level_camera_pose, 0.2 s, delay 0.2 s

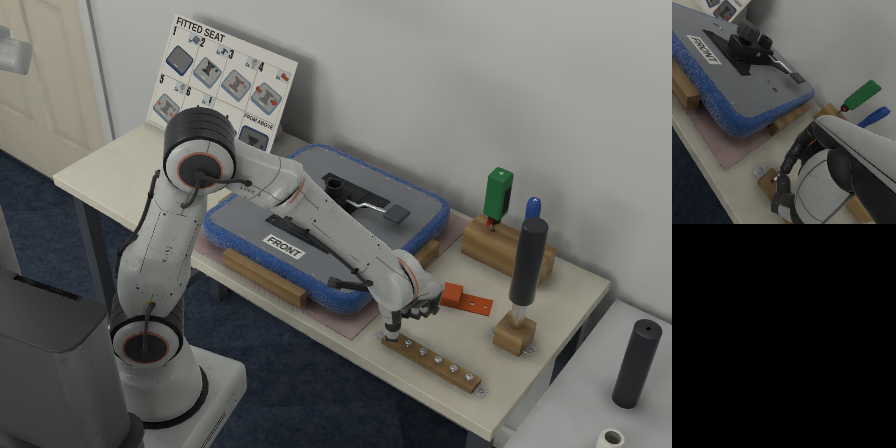R 126 1258 1196, 0 100 0, 31 0 95, 0, tips 24 54 154, 26 78 156, 9 63 91, -14 59 82, -31 58 74. Base. Camera 1298, 0 64 77, 100 0 0
R532815549500600500531500595000t500500500i500500500m500500500r500500500l500500500 B500500500

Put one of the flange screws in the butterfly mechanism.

R522808553500600501522499597000t500503499i501497499l501499500
